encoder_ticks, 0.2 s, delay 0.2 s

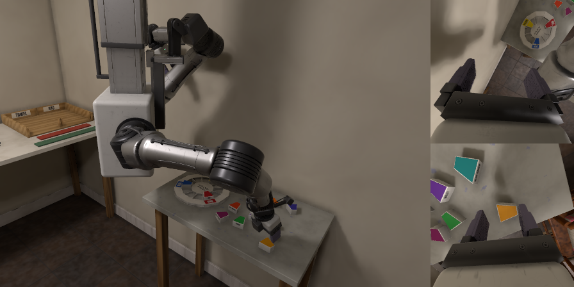R joints 111 46 -147 116 -118 30 -126, 492 -261 851, 32 20 -93, 49 -87 -2, 59. L joints 134 -14 43 137 40 111 -164, 130 374 1297, 50 -4 -87, -39 -90 -18, 94. Torso joints 465. Base. Camera 181 -1030 1534, 12 91 -41, 99 -11 5
3310,2572,377,3362,706,2385,609,59,3573,1891,2542,3603,2498,3314,181,94,465,0,0,2048

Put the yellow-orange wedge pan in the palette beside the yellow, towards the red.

3295,2586,392,3345,727,2386,538,59,3573,1891,2542,3603,2498,3315,181,94,465,0,0,2048
